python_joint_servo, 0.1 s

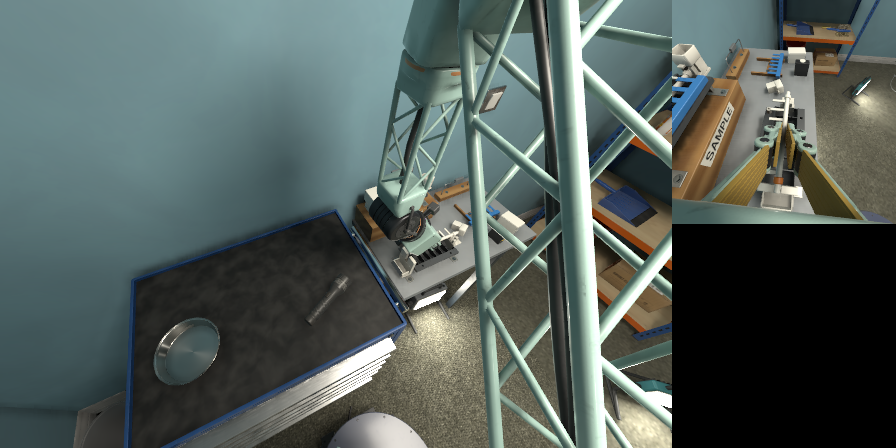R joints -47 44 134 68 -40 5, 609 323 130, 61 -22 -76, -42 -90 -8, 8. Torso joints 246. Camera 38 259 819, 48 40 -78, 64 -77 0
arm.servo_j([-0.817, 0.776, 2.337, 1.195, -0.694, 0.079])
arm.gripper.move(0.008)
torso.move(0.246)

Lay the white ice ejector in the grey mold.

arm.servo_j([-0.813, 0.785, 2.342, 1.164, -0.696, 0.114])
arm.gripper.move(0.000)
